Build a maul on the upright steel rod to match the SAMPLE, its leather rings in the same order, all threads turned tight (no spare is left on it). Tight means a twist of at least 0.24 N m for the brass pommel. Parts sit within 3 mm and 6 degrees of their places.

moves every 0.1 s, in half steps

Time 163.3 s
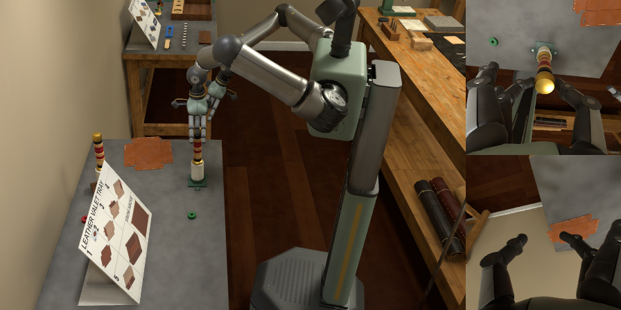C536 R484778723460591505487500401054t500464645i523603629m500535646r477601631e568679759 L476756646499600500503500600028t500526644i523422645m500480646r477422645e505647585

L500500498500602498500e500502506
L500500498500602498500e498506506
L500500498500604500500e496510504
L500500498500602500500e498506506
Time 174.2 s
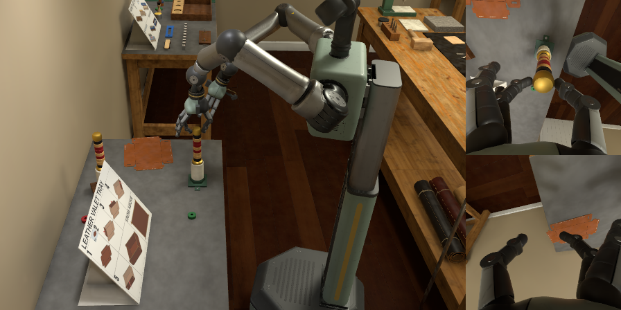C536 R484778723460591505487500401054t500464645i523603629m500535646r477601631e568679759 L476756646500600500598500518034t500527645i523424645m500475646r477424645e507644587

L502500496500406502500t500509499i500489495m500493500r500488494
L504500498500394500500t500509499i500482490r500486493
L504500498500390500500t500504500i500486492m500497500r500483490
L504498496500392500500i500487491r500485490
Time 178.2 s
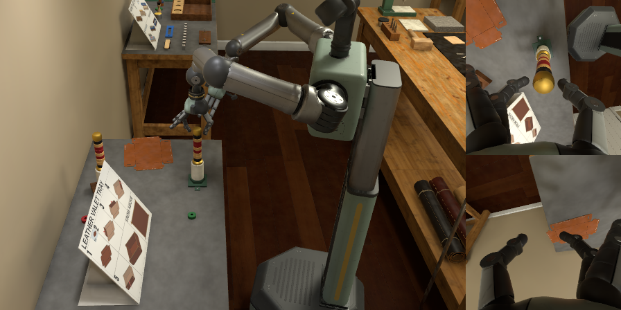C536 R484778723460591505487500401054t500464645i523603629m500535646r477601631e568679759 L476756646500600500596500472047t500533645i523397629m500469646r477401633e498661580

L504498498500502500500
L504500496500504500500t500495500m500505500
Lt500495500m500505500
L502498496502504500500t500495500m500505500
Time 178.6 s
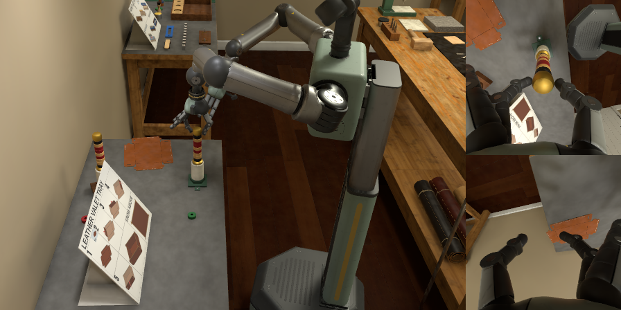C536 R484778723460591505487500401054t500464645i523603629m500535646r477601631e568679759 L476757646500600499595500470035t500528645i523397629m500475646r477401633e498661580

L502498498t500495500m500505500
L502498498500502502500t500495500m500499500
L502498498500504502500t500496499i500501501m500507498r500496497
L502498498500506500500t500487495i500505504m500521492r500499499
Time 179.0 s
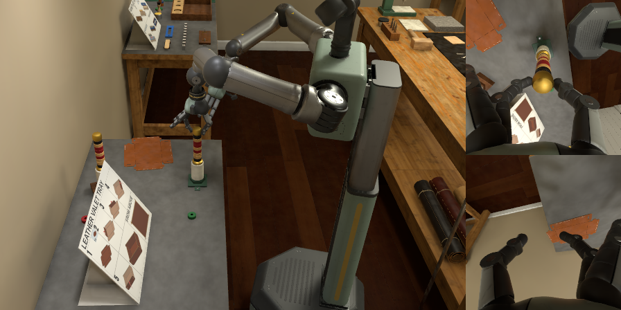C536 R484778723460591505487500401054t500464645i523603629m500535646r477601631e568679759 L476756646499600500594501467031t500525645i523397629m500476646r477400632e498661579

L502498498500518500500t500479491i500506505m500535484r500502502
L502498498500536500500t500476490i500506505m500537482r500506505
L502498498500566500500t500476490i500506505r500506505
L504498498500594498500i500506505r500506505e509478514
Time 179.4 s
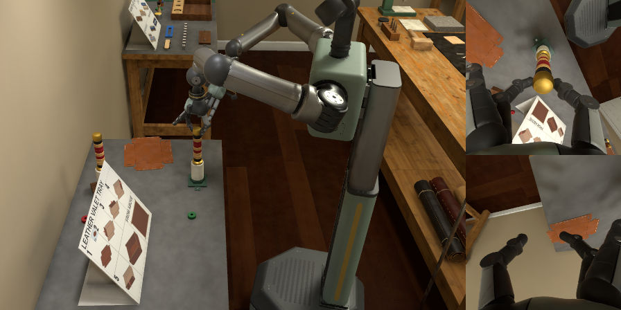C536 R484778723460591505487500401054t500464645i523603629m500535646r477601631e568679759 L476757646499600500576500435028t500524644i523405635m500478646r477405636e498660580

L504496498500606498500i500507505r500506504
L502498498500608500500i500507505r500505503e513472516
L502498498500608500500r500504502
L504496498500608498500i500504502r500505503e515472517
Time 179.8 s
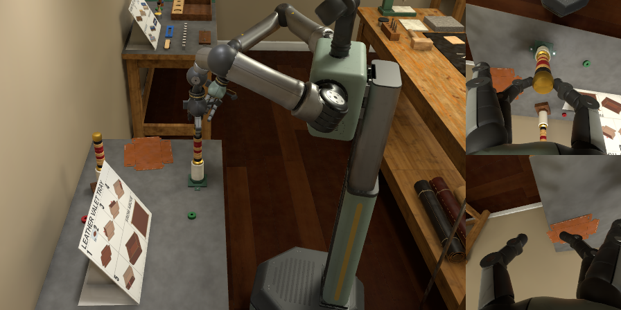C536 R484778723460591505487500401054t500464645i523603629m500535646r477601631e568679759 L476757647499600500504500400028t500524644i523412640m500478646r477412640e501653582

L504496496500610498500i500502501r500507504
L504498496500610500500
L502498496500608500500i500503502e508488512
L502496496500610498500r500503501
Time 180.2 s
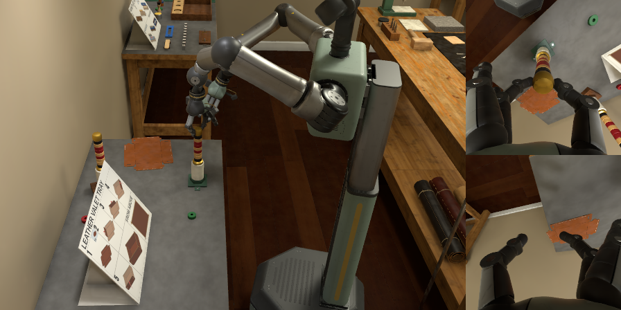C536 R484778723460591505487500401054t500464645i523603629m500535646r477601631e568679759 L477757646500600500429500429028t500524644i523415642m500478646r477418643e504648584

L502498496500610498500e502498508
L504498498500608500500i500501500r500503501e496510500
L502498496500608500500e498506502
L502498496500610500500e500502506
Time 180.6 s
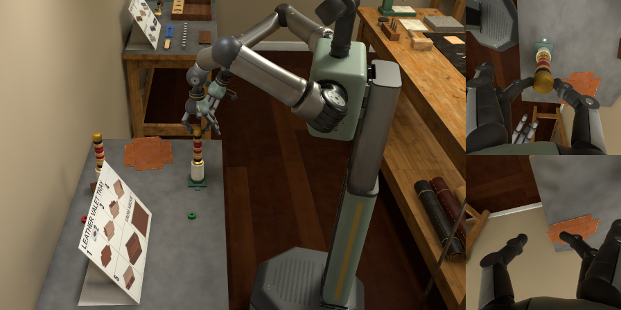C536 R484778723460591505487500401054t500464645i523603629m500535646r477601631e568679759 L476757646500600500400500505028t500524644i523417643m500478646r477421644e504648585

L502498496500608500500i500502501r500502501e500502504
L504498496500608500500i500504502e500502504
L502498496500610500500e500502504
L502498496500610498500e498504504
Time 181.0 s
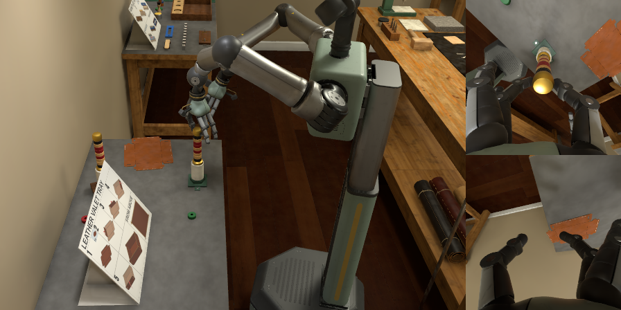C536 R484778723460591505487500401054t500464645i523603629m500535646r477601631e568679759 L477757646499600500436500577028t500524644i523420644m500478646r477422645e504647585

L500498496500610498500e498504504
L500498498500608500500e498504504
L502498498500610500500e500504504
L502498496500608500500e500504506
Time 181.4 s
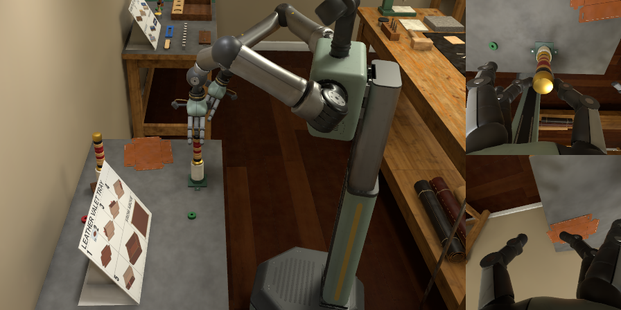C536 R484778723460591505487500401054t500464645i523603629m500535646r477601631e568679759 L476757646500600500512500599028t500524644i523420645m500478646r477422645e504647585

L502496496500610500500e500502506
L500498498500610500500e498504506
L500498498500608500500e502500510
L502496498500608500500
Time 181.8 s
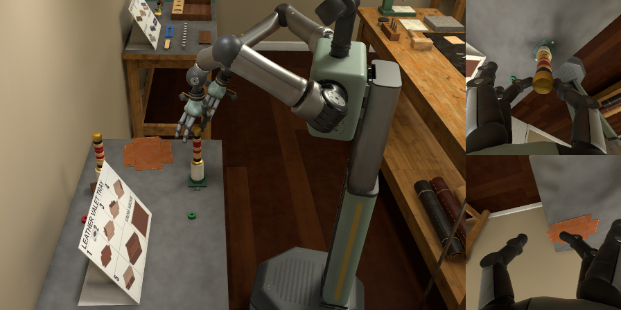C536 R484778723460591505487500401054t500464645i523603629m500535646r477601631e568679759 L476757646499600500581500558028t500524644i523420645m500478646r477422645e504647585

L502496498500610500500
L502496498500600500500
L502496498500564500500
hold
